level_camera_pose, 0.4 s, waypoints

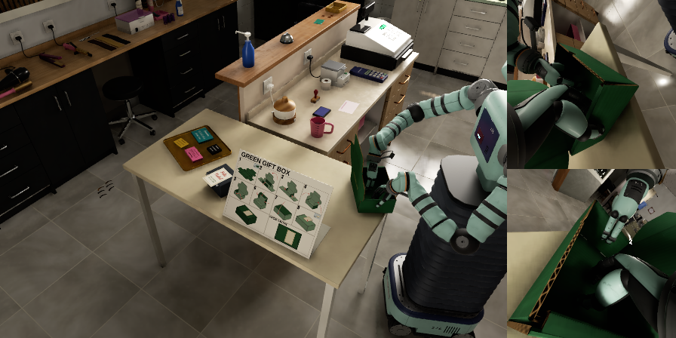R 500 1238 1304, -6 100 2, -32 0 -95, 31, tips 13 18 104, 18 61 105, 3 61 106. L 495 1205 1163, -44 88 -18, 0 -20 -98, 24, tips 11 -21 104, 17 -58 104, 4 -58 104. Base. Camera 2113, -1 65 76, 100 2 0
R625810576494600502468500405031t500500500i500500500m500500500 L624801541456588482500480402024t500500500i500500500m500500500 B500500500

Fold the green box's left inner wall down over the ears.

R625813576494600505468503405036i502511501 L624803540451587487500486401004t503487498i500508499m500505500
